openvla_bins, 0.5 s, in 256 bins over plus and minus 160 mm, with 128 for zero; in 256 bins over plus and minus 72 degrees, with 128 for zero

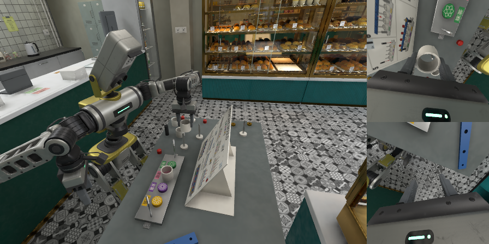R -311 228 594, 6 85 52, 36 47 -81, 57. L 11 10 921, 6 85 53, -97 -8 24, 53. Base. Camera 1529, -6 -85 -52

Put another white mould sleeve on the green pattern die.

128 128 128 128 128 128 131 78 177 77 128 128 128 93 128 128 128
